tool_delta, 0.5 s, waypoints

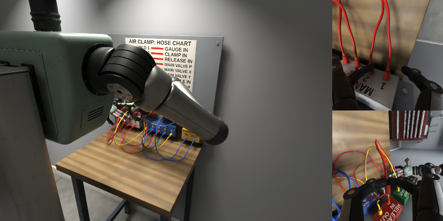R -173 390 892, -64 66 39, -61 -75 26, 0, tips 0 -11 128, 23 87 142, 0 6 130, -23 79 145. L -322 553 1128, 37 93 2, -86 34 38, 59, tips 0 40 138, 23 -103 129, 0 -37 140, -23 -102 129. Base. Camera 604, 1 37 93, 100 -3 0

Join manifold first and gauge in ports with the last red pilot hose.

R500500500t500518486i500501499m500472473r500500500 L513502472500500500502t500500500i500500500m500498500r500500500 B501500499
